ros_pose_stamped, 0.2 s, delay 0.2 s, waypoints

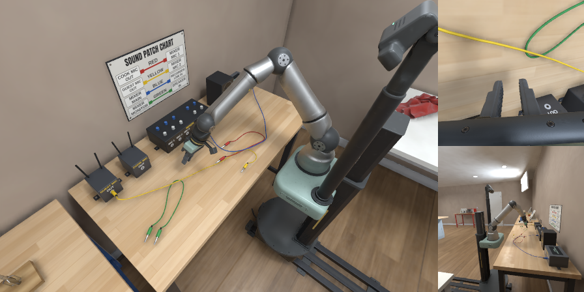R 482 402 84, 25 37 -89, -15 93 35, 22. Base. Camera -26 799 878, 42 -52 -74, -77 -63 1
pose: {position: {x: 0.4816, y: 0.4015, z: 0.0842}, orientation: {x: -0.051, y: 0.971, z: 0.186, w: 0.139}}
gripper: {position: 0.0224}
base: {forward: 0.0000, left: 0.0000, turn_left: 0.000}

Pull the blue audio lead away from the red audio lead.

pose: {position: {x: 0.4493, y: 0.3036, z: 0.0709}, orientation: {x: -0.116, y: 0.985, z: 0.103, w: 0.073}}
base: {forward: -0.0005, left: 0.0000, turn_left: 0.000}
